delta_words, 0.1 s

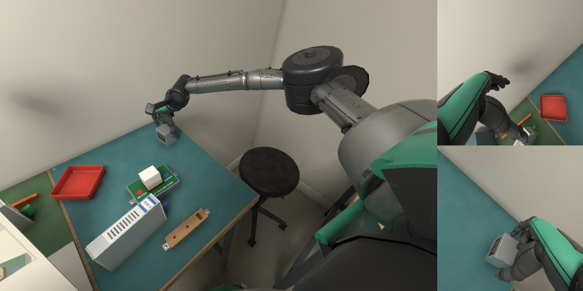R -183 469 539, 0 100 -1, -77 1 63, 49, tips 15 3 125, 14 90 125, 7 44 74, -10 40 66, -21 39 60. L -426 191 285, 0 100 0, 52 0 -85, 96, tips 15 12 123, 21 -106 124, 4 -106 125, -13 -107 122, -28 -104 102. Base. Camera 526, 2 71 70, 100 -3 0

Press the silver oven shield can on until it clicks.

R right 0 close 5t501504500i501495500m500500499r500500500l500500500 L right 0 B500500500
